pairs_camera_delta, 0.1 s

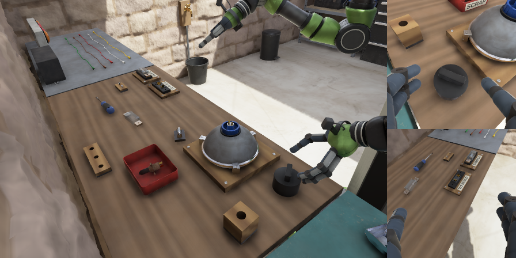R 61 -353 985, -66 38 65, 39 -57 72, 126, tips 0 -75 146, 12 74 147, -12 74 147. L 283 87 672, -70 54 47, 7 -60 80, 87, tips 0 52 146, 12 -52 147, -12 -52 147. Camera 589, -7 -80 -59

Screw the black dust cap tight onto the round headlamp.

R: position x=-1 y=+0 z=+0 | L: position x=-13 y=+19 z=+17 rotation rx=+0.6 ry=+7.3 rz=+5.3 grip=-7 thumb thumb_x=+0 thumb_y=-8 thumb_z=+0 index index_x=+0 index_y=+6 index_z=+0 middle middle_x=+0 middle_y=+6 middle_z=+0
